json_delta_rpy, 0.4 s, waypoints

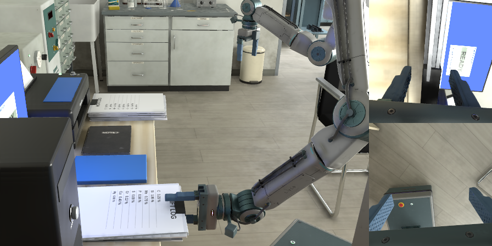R 600 -239 181, 0 0 -100, 0 -100 0, 110. L 259 651 10, 71 70 0, 0 0 100, 55. Camera -312 1298 630, 58 -71 -41, -77 -64 3

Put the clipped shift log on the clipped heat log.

{"right": {"position": {"x": -0.5, "y": -0.8, "z": 0.0}, "rotation": {"roll": 0.0, "pitch": -0.1, "yaw": 0.0}}, "left": {"position": {"x": 3.3, "y": 3.6, "z": 0.4}, "rotation": {"roll": -0.3, "pitch": 0.4, "yaw": 0.3}}}
